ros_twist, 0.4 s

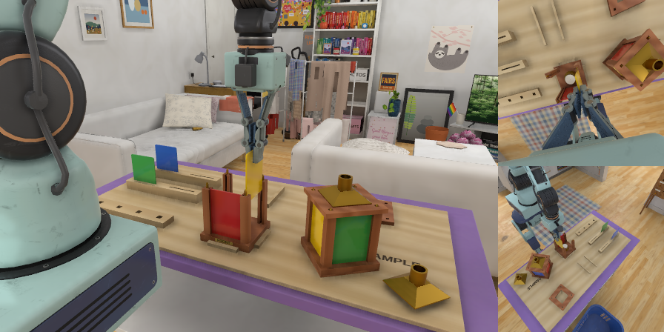R 421 -75 200, 0 0 -100, 0 -100 0, 2. Base. Camera -166 -337 406, 85 40 -34, 42 -91 0

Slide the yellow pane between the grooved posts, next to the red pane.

twist: {linear: {x: -0.001, y: -0.001, z: -0.123}, angular: {x: 0.00, y: 0.00, z: 0.00}}
gripper: {position: 0.000}
cmd_vel: {linear: {x: 0.000, y: 0.000}, angular: {z: 0.000}}
